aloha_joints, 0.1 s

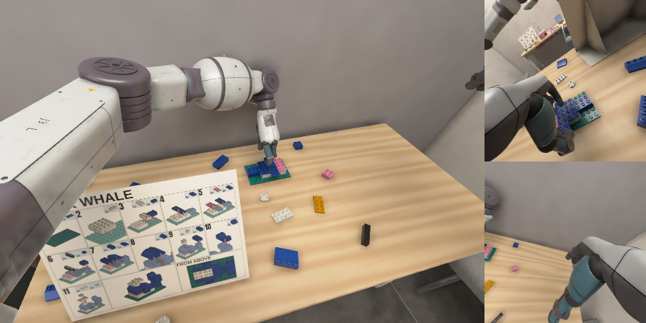R joints 90 69 -29 118 -109 95 -144, 655 -397 404, 0 0 -100, 100 0 0, 119, tips 21 -14 152, 30 130 154, 6 130 155. L joints 115 17 -104 58 129 -91 -118, 775 36 62, 0 -1 -100, 90 44 -1, 38, tips 22 -17 143, 23 -98 144, 9 -54 93. Torso joints 403. Base. Head 11 46. Camera 226 15 595, 68 13 -72, 19 -98 0
[2.013, 0.303, -1.818, 1.019, 2.244, -1.585, -2.055, 0.32, 0.022, -0.017, 0.143, 0.023, -0.098, 0.144, 0.009, -0.054, 0.093, 1.572, 1.207, -0.508, 2.059, -1.901, 1.659, -2.506, 1.00, 0.021, -0.014, 0.152, 0.030, 0.130, 0.154, 0.006, 0.130, 0.155, 0.403, 0.000, 0.000, 0.000, 0.189, 0.807]

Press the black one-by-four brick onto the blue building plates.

[2.036, 0.314, -1.806, 1.037, 2.251, -1.602, -2.035, 0.32, 0.022, -0.017, 0.143, 0.023, -0.098, 0.144, 0.009, -0.054, 0.093, 1.572, 1.205, -0.509, 2.058, -1.903, 1.660, -2.506, 1.00, 0.021, -0.014, 0.152, 0.030, 0.130, 0.154, 0.006, 0.130, 0.155, 0.403, 0.000, 0.000, 0.000, 0.186, 0.808]
